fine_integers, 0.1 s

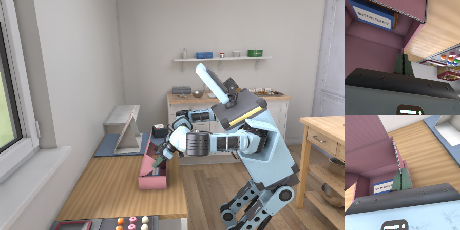R 556 -70 944, 82 -3 -58, -5 -100 -2, 2. L 558 130 938, 68 4 -73, -10 99 -3, 2. Base. Camera 459 1387 1567, 0 -96 -27, -100 1 -3
55585,-6970,94432,27851,-819,14454,227,55774,12985,93833,-1329,23906,86,234,0,0,0

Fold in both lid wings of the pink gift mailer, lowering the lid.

54835,-6718,93246,26870,-1229,16216,46,55188,12758,92670,-1592,22649,29,0,-8,-14,0
